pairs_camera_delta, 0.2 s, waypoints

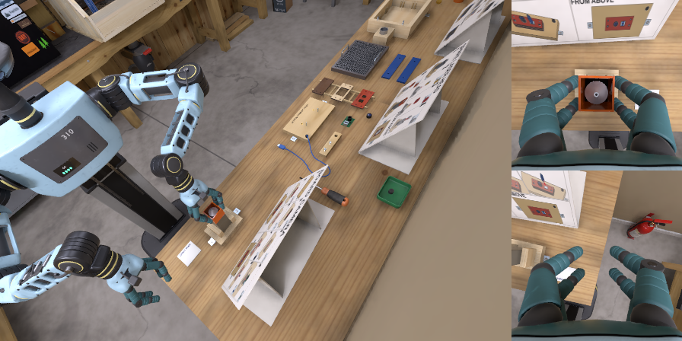R -260 305 670, 53 60 60, -41 80 -44, 36, tips 19 -26 131, 19 26 131, -19 26 131, -19 -26 131. L -142 135 829, 48 67 56, -61 72 -34, 40, tips 19 28 130, 19 -29 131, -19 -29 131, -19 28 131. Base. Camera 861, -18 -54 -82

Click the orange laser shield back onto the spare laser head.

R: position x=+0 y=+0 z=+0 grip=+1 thumb thumb_x=+0 thumb_y=+0 thumb_z=-1 index index_x=+0 index_y=+0 index_z=-1 middle middle_x=+0 middle_y=+0 middle_z=+0 ring ring_x=+0 ring_y=-1 ring_z=+0 | L: position x=+0 y=+0 z=+0 rotation rx=+0.1 ry=+0.0 rz=+0.0 grip=+6 thumb thumb_x=+0 thumb_y=+4 thumb_z=+0 index index_x=+0 index_y=-3 index_z=+0 middle middle_x=+0 middle_y=-3 middle_z=+0 ring ring_x=+0 ring_y=+4 ring_z=+0 | base forward=+0 left=+0 turn_left=+0.0
